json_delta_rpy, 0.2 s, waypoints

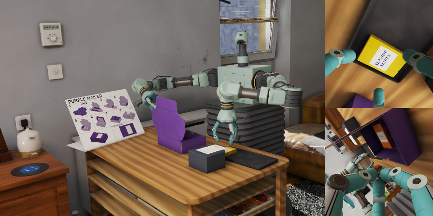R 530 -168 915, 3 87 -50, -87 -22 -44, 6, tips 0 -11 147, 9 5 146, -9 5 146. L 450 280 817, 1 0 -100, 43 90 0, 75, tips 0 46 147, 39 -23 147, -39 -23 146. Base. Camera 1606 1417 1312, -56 -81 -20, -81 58 -6

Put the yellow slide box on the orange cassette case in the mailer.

{"right": {"position": {"x": 0.2, "y": -0.6, "z": -0.2}, "thumb": {"thumb_x": 0.0, "thumb_y": -0.1, "thumb_z": -0.2}, "index": {"index_x": 0.4, "index_y": 0.0, "index_z": 0.2}, "middle": {"middle_x": 0.5, "middle_y": 0.2, "middle_z": -0.8}}, "left": {"position": {"x": 0.4, "y": -0.2, "z": -20.8}, "rotation": {"roll": 0.1, "pitch": 0.1, "yaw": -0.3}, "grip": 0.52, "thumb": {"thumb_x": 0.0, "thumb_y": -0.1, "thumb_z": 0.1}, "index": {"index_x": 0.4, "index_y": -0.1, "index_z": 0.0}, "middle": {"middle_x": 0.2, "middle_y": -0.5, "middle_z": 0.1}}, "base": {"forward": 0.1, "left": 0.2, "turn_left": 0.0}}
